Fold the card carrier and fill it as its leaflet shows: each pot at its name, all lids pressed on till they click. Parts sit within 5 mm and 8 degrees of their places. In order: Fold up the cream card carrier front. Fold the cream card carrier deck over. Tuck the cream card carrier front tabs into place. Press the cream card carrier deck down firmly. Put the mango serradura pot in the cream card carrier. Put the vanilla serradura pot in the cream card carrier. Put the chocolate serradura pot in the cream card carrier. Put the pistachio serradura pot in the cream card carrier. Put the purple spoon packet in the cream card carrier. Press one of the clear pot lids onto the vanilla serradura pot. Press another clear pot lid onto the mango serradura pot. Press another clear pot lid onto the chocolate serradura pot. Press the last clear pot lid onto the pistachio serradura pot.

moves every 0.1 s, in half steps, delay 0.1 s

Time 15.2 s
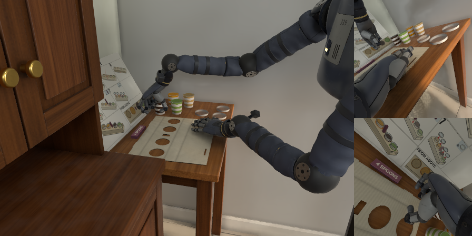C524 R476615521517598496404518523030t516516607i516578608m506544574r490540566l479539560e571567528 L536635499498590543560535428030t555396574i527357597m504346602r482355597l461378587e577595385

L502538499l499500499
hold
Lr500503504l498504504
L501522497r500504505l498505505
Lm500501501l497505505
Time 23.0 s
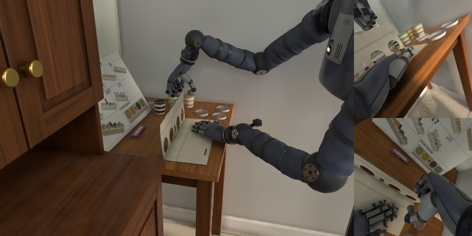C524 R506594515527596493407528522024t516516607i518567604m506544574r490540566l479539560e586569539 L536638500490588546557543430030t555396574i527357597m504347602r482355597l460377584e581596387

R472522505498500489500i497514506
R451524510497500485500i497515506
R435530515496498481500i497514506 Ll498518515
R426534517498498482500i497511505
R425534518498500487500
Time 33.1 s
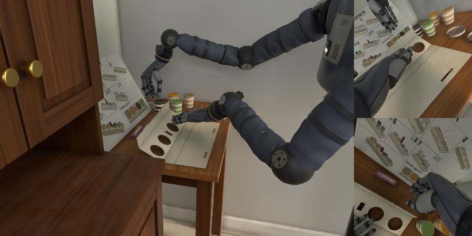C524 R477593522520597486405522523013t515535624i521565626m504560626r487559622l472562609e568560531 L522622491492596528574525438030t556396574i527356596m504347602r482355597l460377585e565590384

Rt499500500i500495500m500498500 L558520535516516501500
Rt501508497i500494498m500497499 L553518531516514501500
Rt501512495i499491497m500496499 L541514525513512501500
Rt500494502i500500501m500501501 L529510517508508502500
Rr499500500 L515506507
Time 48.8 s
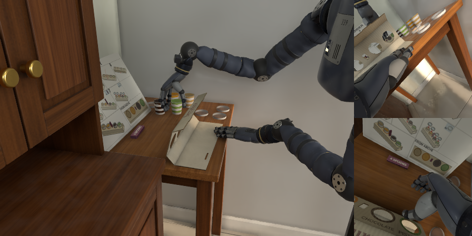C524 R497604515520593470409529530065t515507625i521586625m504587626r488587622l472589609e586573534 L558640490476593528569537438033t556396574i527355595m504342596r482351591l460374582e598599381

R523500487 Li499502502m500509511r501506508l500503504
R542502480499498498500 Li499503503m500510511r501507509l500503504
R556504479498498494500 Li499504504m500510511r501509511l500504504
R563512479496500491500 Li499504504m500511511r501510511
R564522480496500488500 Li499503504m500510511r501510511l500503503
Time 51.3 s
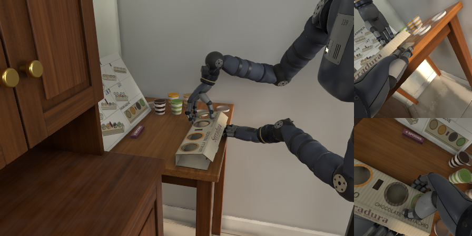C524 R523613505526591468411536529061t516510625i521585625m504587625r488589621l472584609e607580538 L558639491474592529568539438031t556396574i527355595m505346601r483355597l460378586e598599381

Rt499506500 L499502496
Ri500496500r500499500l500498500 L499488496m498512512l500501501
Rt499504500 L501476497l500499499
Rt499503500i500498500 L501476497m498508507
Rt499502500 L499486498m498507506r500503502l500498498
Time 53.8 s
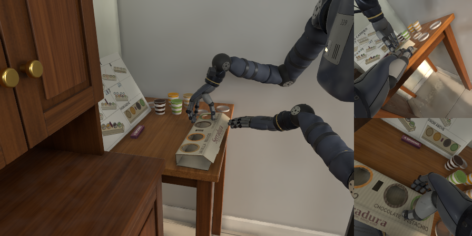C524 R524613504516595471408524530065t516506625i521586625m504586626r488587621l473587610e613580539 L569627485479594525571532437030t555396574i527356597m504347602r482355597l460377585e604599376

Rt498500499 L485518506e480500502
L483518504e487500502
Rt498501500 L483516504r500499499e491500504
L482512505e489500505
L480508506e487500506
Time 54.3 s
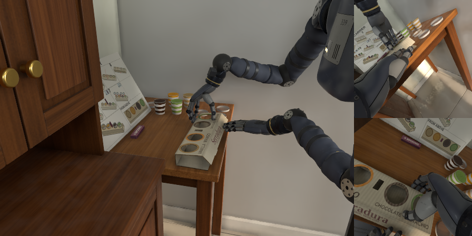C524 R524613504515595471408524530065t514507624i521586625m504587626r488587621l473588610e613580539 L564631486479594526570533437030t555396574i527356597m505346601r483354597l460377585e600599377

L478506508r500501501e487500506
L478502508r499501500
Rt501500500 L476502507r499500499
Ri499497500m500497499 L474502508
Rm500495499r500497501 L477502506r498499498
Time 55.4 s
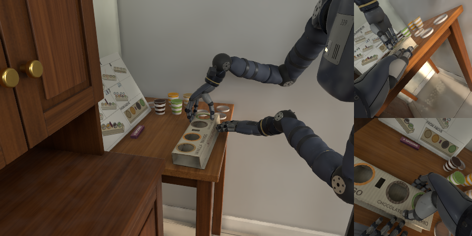C524 R523612505514595472407523530068t515507624i521589626m504590625r487589622l473588609e613580539 L559632488478594526570534437029t555396574i527356597m506349605r484358600l460377585e597599379

R510508493501500504500i500491500m500491499r500493500 Lm495496495r496498498
R510508493501500504500m500490499r500493500 L491500501499500496500
R510508493499500503500r501493500
R512508492i500491500 Lr496498498
Rm501491499r501493500 Lm496496495r497497497
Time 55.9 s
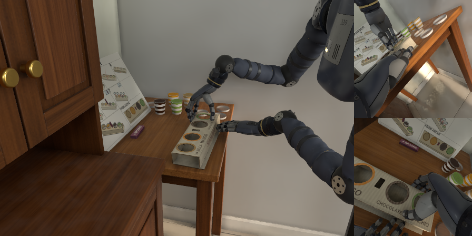C524 R523613505509596474406517531066t515507624i521588625m504588625r487588622l473588610e616581539 L559632488479594527569534436029t555396574i527356597m505349604r483358600l460377585e597599379

R512506492m501490499
Ri500491500 Lm496495495r497496495
R513506491r500493500 Lr497495495
R513506491 Lm496495494r497495494
R516506491i500490500m500489499 Lm496494492r497494494
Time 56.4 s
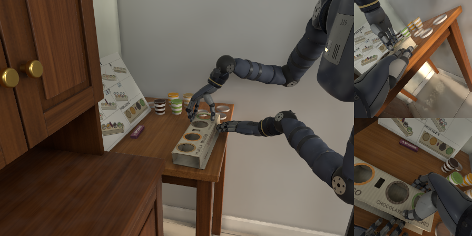C524 R524613505508596474406516531066t515507624i521588625m504588625r487588622l473588609e616581539 L559633488478594527569534436029t555396574i527356597m505348604r483357600l460377585e597599379

Lr496492490
R515508490 Lm496493492r496494492
R515510490 Lr496494492
R515510490i500489500m500488499r500492500 Lm495494492r496494492
hold
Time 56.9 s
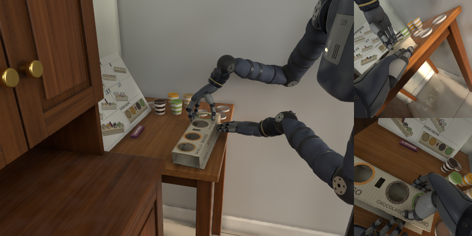C524 R524613505508596474406516531066t515507624i521588625m504588625r487588622l473589609e617581539 L559633488479594527569534436030t555396574i527356597m505347603r483356599l460377585e597599379

Lm495493491
Lr496494491
R515510490499498496500i500488500m501487499r501492500
R515510490499498498500 L485496503
R516512489500500500500 L485498503m495493491r496495491
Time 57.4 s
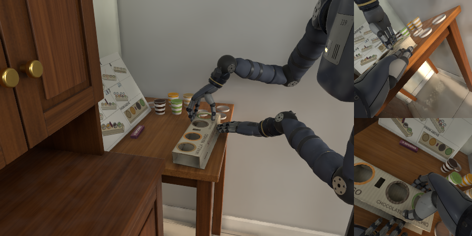C524 R524613505507597475406514531066t515507624i521588625m504588625r488588622l473589609e618581539 L559633488479594527569534436030t555396574i527356597m504347602r482355598l460377585e597599379

R516512489500500500500i499488499m500487498 L485500503m495493490
R515514490500498500500i499487499 L485502503r497498496
R515516490498498501500r500491500 L485502503r496495491
Rt501501500m500487498l500501500 Lm495494492r497499496
R516518489 Lr496496492
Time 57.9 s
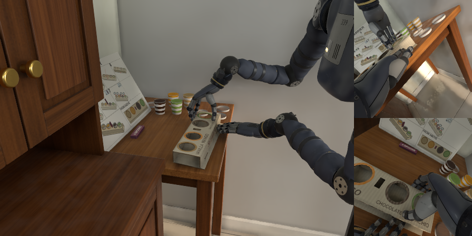C524 R524612505503597476405510531066t515506624i521587625m504587625r487587622l473589609e620581539 L560634488478594527569535436031t555396574i527356597m504345600r483353596l460377585e598599379

R516518489i500488500 Lr496498494
Rr501493500 Lm495494491r496495491
R518518488 Lm495495492r496495491
Lm495496493r497497495
R520518486t501502501i500487500 L483498504m495497495
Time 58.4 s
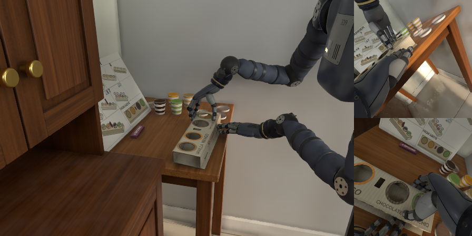C524 R524612505502597476405510530066t515506624i521587625m504587625r488587622l473590609e620581539 L560634488478593528569535436031t555396574i527356597m504344599r482353591l460377585e598599378

Rr500493499 Lm495496494r497498498
Lm495497495r497498499
Rt501501500i500486500m501486499
R516520489 Lm495497496r498498499
R516520489498500494500 L485500503r497498499
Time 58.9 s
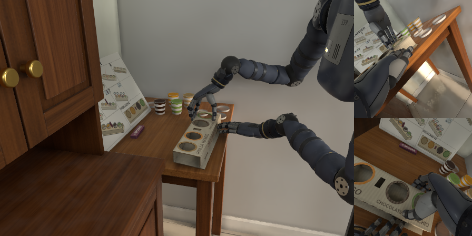C524 R525612505502597476405510530066t515507625i521588625m504588625r487588621l473590609e620581539 L560634488477593528569536437031t555396574i527356597m504345599r482354593l460377585e598599378

R518520488496500491500i500485500m501485498r501492500 Lm496497497r497499499
R520522486496500488500 Lr497499500
R521522485495500486500i499484499m500484498r500491500 Lm496498497
R521520485494500485500 Lm496498498r498499500
R523520484494498485500t501500500i499483499 Lr498499500
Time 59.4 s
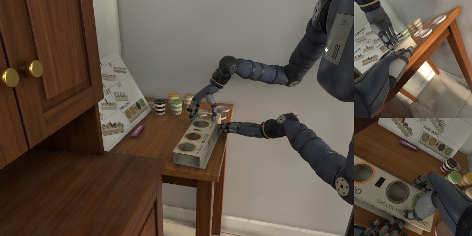C524 R525613505508596474406516531066t515508624i521589625m504588625r487588621l473590609e618581539 L560634488476593528569537437030t555396574i527356597m504346601r482354596l460377585e599599378

R523518484494498485500r501490500 Lm495498498r498499500
R523518484494498485500i500482499m501483497 Lm495497497
R523518484494498485500t500499500m501482497
Rt499499500 L481504504493498490500r497499498
Ri500481499r501489500 Lm495496495
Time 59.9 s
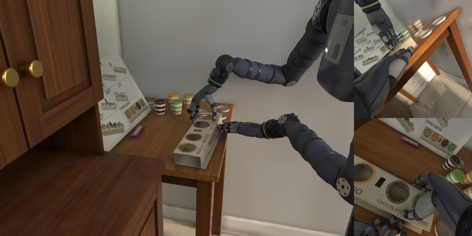C524 R525613505513595473407522531066t516507624i521588625m504588625r488588621l473590609e616580539 L560633488476593529568537437030t555396574i527356597m505347603r483355598l460377585e599599378

Rm500482497 Lm495495494r497498497
Ri500481499m500481497 Lr497499498
R520518484t500497500i500484500m500485498r500493501l500502499 Lm494496494
R513518486497498492500 L482502502m494496495r496499499
R506516488497498495500t500497500i500485500 L485502503m494496494r496500500
R503512491i500486500m501487499r501495500 L487502502m494495493r496499499
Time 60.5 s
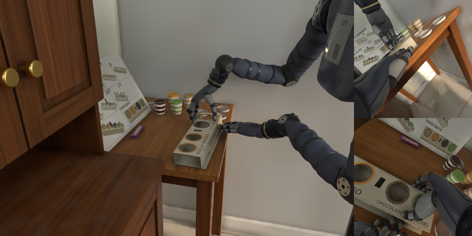C524 R525614505512595473407521531066t515505625i521586625m504586625r487586622l473591608e615581539 L560634488476593528568537437030t555396574i527356597m504346602r482355597l460377585e599599378

R502510492498498497500i500488500m501489499r501497500l500499500 L488500501
R500508493499500498500i500490500m501491499r500499500 L490502500
R503504493498500501500i500493500m501493500r500501500l500499501 L493500500m496496494
R504500492502498506500i500495500m500495500r500502500 L493500500m496496494
R505498494502498511500i500496500m500497500r500505500 Lm497497495
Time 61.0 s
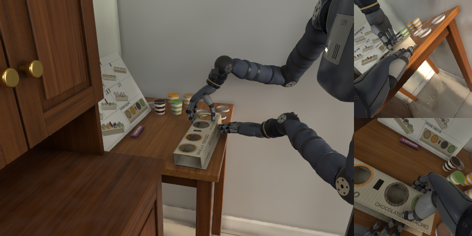C524 R523614505509596474406517531064t515504625i521583626m505583625r488585622l473591609e616581538 L561634488478594527569535436031t555396574i527356597m502345600r481353595l460377585e599599378

R507498495504500512500i499497500m500497500r500505499l500501500 Lm498499497r499501501
R507498495502500511500i499498500m500499500 L491500501m498500498r499502502
Ri499500500m500499500 L487502502m499499497r500502502
Ri500501500m500501500 L483504504m499502502r500502502
L483502504m499500500r500502502
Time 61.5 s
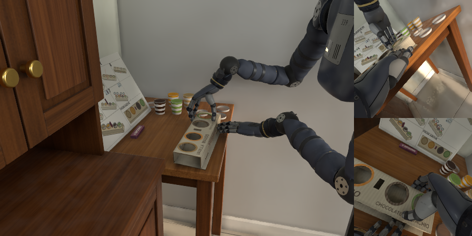C524 R523613505502597476405510531068t515504624i521587626m504587626r488590621l473591609e619581539 L559633488478594527569534437031t555396574i527356597m503345598r482355597l460377585e598599379

Ri500499500m500499499 L483502504m499500501
L483502504m499499501
R505504497501500497500 L485502503r499500501
R505504497498500494500i500495500r500498501 L488500504m498500501
R502504496496500491500t500503500i500497500m500497500r500498501l500497501 L489498502r499499499
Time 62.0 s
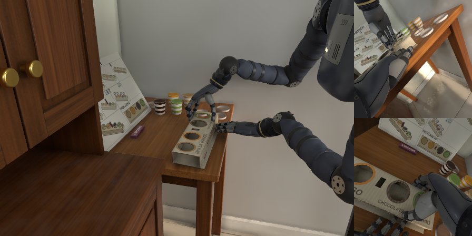C524 R523613505503597476406511531074t515504624i521592625m504593625r488593621l473591609e618581539 L558633488478594527569535437031t555396574i527356597m505346601r483357600l460377585e597599380

R502504496495498489500t500508500i500495500l500499500 L491496501m497500500r498497496
R504502495496498488500t500514500i500492501m500495500r500498500 Lm496500500
R504502495498500489500t500497500i500497500m500496500r500497500l499502499 L491496501r498498498
R504502495496500491500t500493500i500496500r500496500 Lr498498497
Rm500495500r500496500l499503499
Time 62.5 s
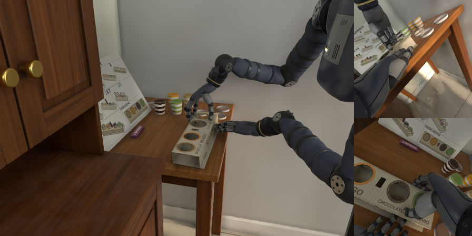C524 R523612505511596474407519530071t515508625i521593625m504593625r488593621l473590609e614581539 L557633489479594527569534436030t555396574i527356597m505347602r483358601l460377585e596599380

Ri500495500r500495500l499504499 Lm496500499r498498497
Ri500494501m501493501r500494500 L494498502r498496495
Ri500493501m501493500l499503499 Lm495499499
Rm501492500r500493501l499500500 L493498500m495500500
R507504495498500497500i500493501m500492500l500499501 L493494500
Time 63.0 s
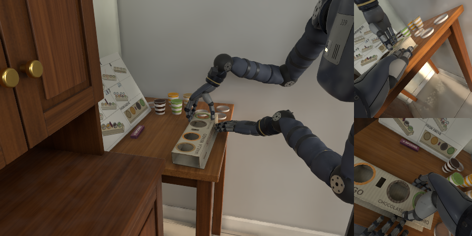C524 R523612505511596473407520530074t515504625i521592625m504593625r488592621l472594608e614580539 L557632489479594527569534436030t555396574i527356597m505347603r482358600l460377585e596599380

R505506494498500494500i500492501m500491500r500493501 L493492500m495499498r499496495
R504506495497500492500 L491490501r499495495
R504504495497500492500r499493500 L491490501
R507504495497500492500i500493500m500492500 L491488501m496496496r499495494
R508506494497500492500 L492490503r499493492
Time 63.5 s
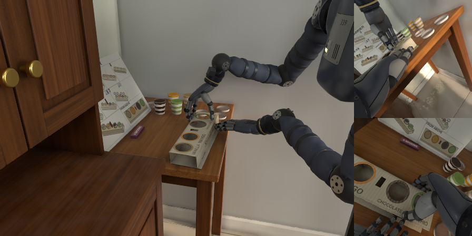C524 R522612505515595472407523530072t515504625i521591626m504591625r487590622l473591609e612580539 L558631488479594526570533436028t555396574i527356597m504350605r482357600l460377585e596599380

Ri500492500 L492492503m497495494r499493491
Rm501492499r500495500 Lm497495494
Lm497495494r498495492
Rm501491499
Rr501495500 Lm497494493r497496495
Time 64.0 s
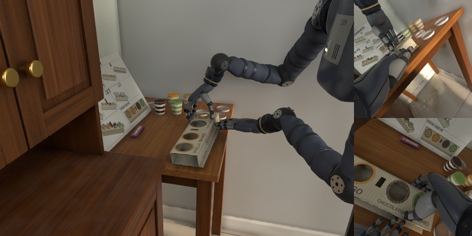C524 R522613506516595472408524530072t515504625i521590625m504590625r487590622l473591609e612580538 L558630489479594527569534436029t555396574i527356597m504349604r484354596l460377585e596599380

Lm497494492r496496494
Ri500492500
Lm497494493r496497494
R509504492 Lr496498496
Rm500491500 L489500502r496499498
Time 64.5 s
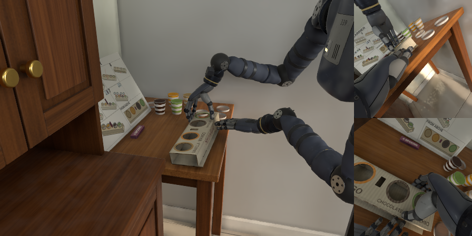C524 R522613506516595472408524530072t515504625i521590625m504590625r488590621l473591609e611580538 L558630488478594527569534436030t555396574i527356597m504347602r483352592l460377585e597599380

R507506493i500491501 L491506501m498495493r495499498
L491510501m498494492
R507504493 L491510501r495500499
R504504495i500491500 L494506499m498496494r495500500
R498504497r499495500 L499502498r496501501
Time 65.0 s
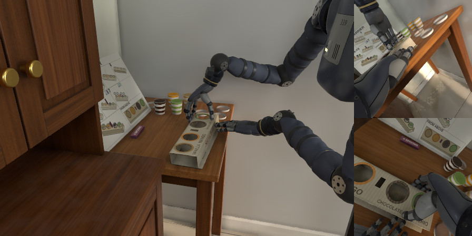C524 R522613505516595471408525530071t515504625i521589626m504589625r488589621l473591609e611580538 L558633488478594527569534436031t555396574i527356597m503344599r482352592l460377585e597599380

R493502500498500497500m500492499 L501500497m499498496r496501502
R491502501i500495500r499498500 L503500498r497502502
R493500500501500502500m500497500r500502500 L503504498m500499499r499502503
R499496498504500509500i499500500m500499500r501504500 L504506499m500501501e496500501
R503492498506500515500i500504500m500503500r501504500 L504508499m501502503r503502503
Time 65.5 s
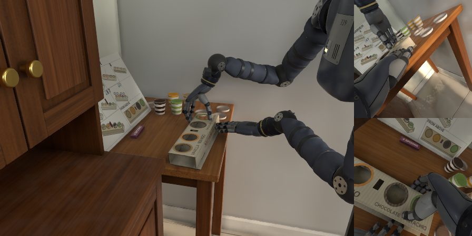C524 R520613506514595472407523530064t515504625i521583626m504582625r487587621l473591609e610581538 L559633488479594526570533437032t555396574i527356597m503343597r479354595l460377585e597599379

R504492499504500517500i500506500m500506500r500503500 L502510499m501503504r503502502
R504494499502500511500i500506500m500507500 Lm501502504r503501502
L500502500m501502503
hold
hold
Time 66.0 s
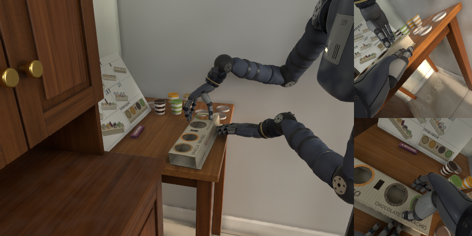C524 R521612506507596474406515530071t515504625i521589626m504589625r487590621l473591609e614581538 L559635488480594526570532437030t555396574i527356597m504347602r482355597l460377585e597599379

hold
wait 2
R502496499
R503494498
hold
R502500499
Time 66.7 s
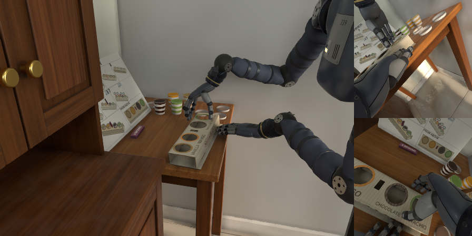C524 R521611505507596474406515530071t515504625i521589626m504590625r487590621l473591609e614581538 L559635488480594526570532437030t555396574i527356597m504347602r482355598l460377585e597599379

hold
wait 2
R502500499 L497500502
R503500498 L494500502
R504500499499500498500 L494498502
R504500499 L496496501
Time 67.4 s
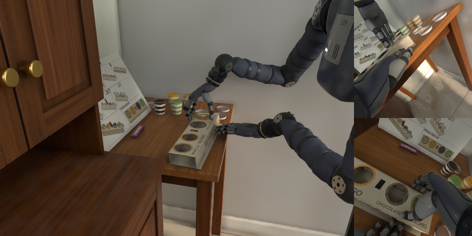C524 R522611505507596474406515530071t515504625i521589626m504590625r487590621l473591609e615581538 L558635488480594526570532437030t555396574i527356597m504347602r482355598l460377585e597599380

R504500499 L496494501
R506502498 L494492502
R506502498501500497500 L494492502r500499499
R507502495 L494492502
R507502495m500497501 L492492503m499498498
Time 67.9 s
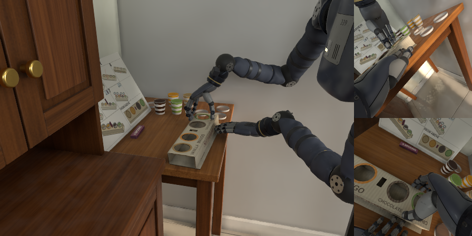C524 R523611505508596474406516531073t515504625i521590626m504593625r487592621l473591609e615581539 L558633488480595526570532436029t555396574i527356597m505348604r483356599l460377585e596599380

R509504496m500495501r501497500 L492490503m499498497
R511504495498500497500 L492490503m498497496r499497495
R511506495m500492500r501495501 L489490502
R511508495m500491500r500495501 L489492502r499498497
Rm500489500r500493501 Lr498499498
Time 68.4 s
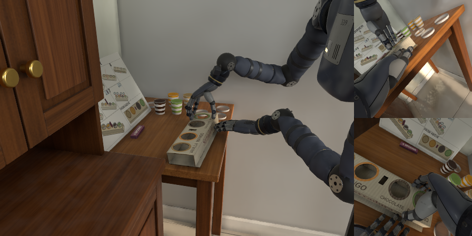C524 R524611505507596474406516531075t515504625i521590626m504596626r488595621l473591609e616581539 L557631489480594526570533436029t555396574i527356597m505349604r483356598l460377585e595599380

R508510494498500494500m500487500r500491501 Lm497496496r498498497
Rm500485499r500490500
Rm500484499r500490500 Lm497494494
Rm500484499r500489500 Lm497493492r498496496
R507508495499500498500m500483499 L496502501
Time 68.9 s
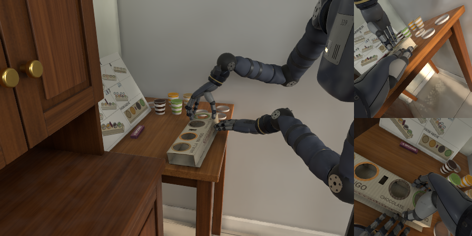C524 R524611505508596474406516531074t515504625i521589626m504595625r488594621l473591609e616581539 L557631489479594526570533436028t555396574i527356597m505351607r483357598l460377585e595599380

R507506495498500501500m500482498r500489500 L500506500m496491489r497496496
R507504495499500503500m500482498r500489500 L502508499r497497497
R507502495501500504500 L501508497m496492490
R507500495501500504500m500485498 L501508497r498499499
R503500498501500504500 L502508499m497493490r498500500
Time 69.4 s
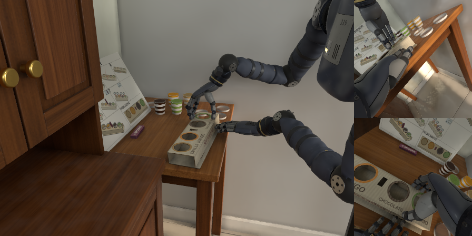C524 R523610505503597476405510531071t515504625i521589626m504588625r487586621l473591609e618581539 L558633488479594526570533436030t555396574i527356597m504346602r482353595l460377585e597599379

R499502498502500506500r500497501 L503504498r499501501
R496506501502500506500m501491498r500500501 L507498495r500501502
R493506500502500506500r500503501 L509496496r502501502
R491504501503500508500m501497499r500505500 L509498496
R494504502502500511500m500502501r500506499 L508500497m499498496
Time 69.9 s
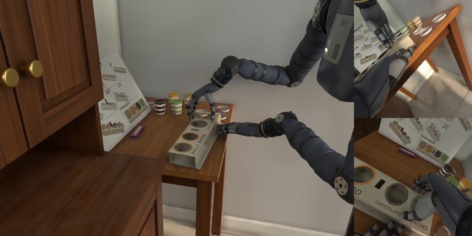C524 R522611505497597478405504531065t515504625i521589626m504578623r487584622l473591609e620581538 L560634487479594526570533437032t555396574i527356597m502342596r481354597l460377585e599599379

R498504501502500511500m500509502 Lm502501502
R502504499502500511500m500511502 Lm503502503
R502506499504500512500 Lm502502503
R502510499505500511500r500501500
R504514499504500509500
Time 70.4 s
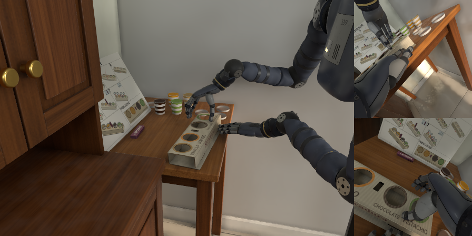C524 R521611505487597481405493530072t515503624i521589626m504589626r487590621l473591609e624582537 L561634487480594526570532437031t555396574i527356597m504344599r482355597l460377585e599599379

R502516499t499502500 L498500501
hold
hold
hold
hold
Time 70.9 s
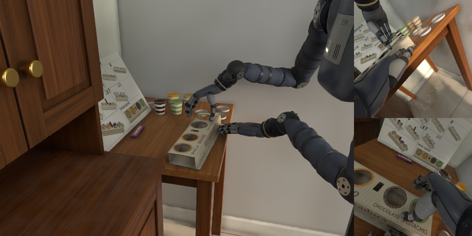C524 R521611505485597482405491530072t515503624i521589626m504589626r487590621l473591609e625582537 L561634487480594526570532437031t555396574i527356597m504345600r482355597l460377585e599599379

Rt499503501 L497500502
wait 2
Rt499503500
Rt499504500
hold
R500522500
R500526500
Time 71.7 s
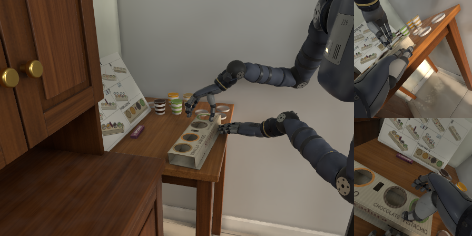C524 R521611505485597481405491530072t515503624i521589626m504589626r487590621l473591609e625582537 L561634487480594526570533437031t555396574i527356597m504345600r482355597l460377585e599599379

R500528500
hold
R500526500502502503500t498505501
hold
hold
R500526500
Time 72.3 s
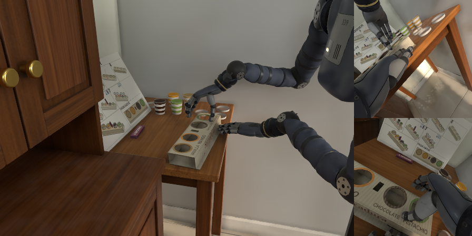C524 R521611505485597482405491531071t515503625i521589626m504589626r487590621l473591609e625582537 L561634487480594526570533437031t555396574i527356597m504345600r482355597l460377585e599599379

R500522500 L499500498
R500504500t498505500 L506498484
R498482501501502504500 L511496463e507500461
R495458503496508505500 L513492438500496500500e511498442
R496446505492514506500t501498500 L511484417498492501500e518494427
R495452506486522505500t502496500 L497478407498488501500e518490424
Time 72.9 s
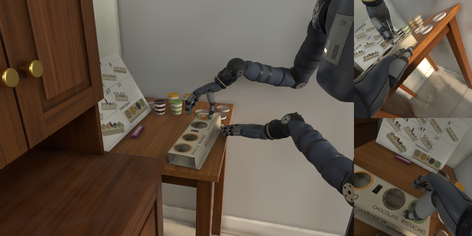C524 R521605506483597480407490535067t513508625i521589626m504589626r487590621l473591609e624583537 L563632477479594525571532438031t555396574i527356597m504345600r482355597l460377585e602599367

R491464508482530502500 L481474406497484499500e516486428
R488472511481532504500 L473474404496482501500e513484430
R489474512481532504500 L472474403496482501500e511480432
R492474510482530502500 L475472403496482501500e509478433
R494474509484526501500 L475472403496482501500e508474434
